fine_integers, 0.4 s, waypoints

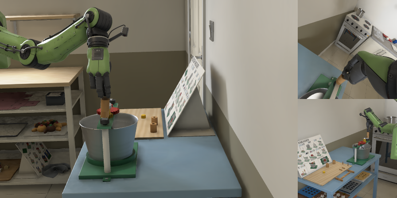R 478 -663 277, 4 22 -98, -18 -96 -22, 0, tips 15 44 122, 25 50 125, 5 49 124, -10 40 60. Base. Camera 375 -1943 571, 18 95 -24, 98 -19 -3
47766,-66332,27724,-29062,2775,-289,0,1494,4355,12223,2454,4980,12499,458,4895,12433,-993,4009,5952,0,0,0

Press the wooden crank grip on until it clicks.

47175,-66128,27143,-28979,3547,-183,0,1455,4301,12245,2437,4997,12532,497,4973,12492,-993,4109,5852,-1,0,-4
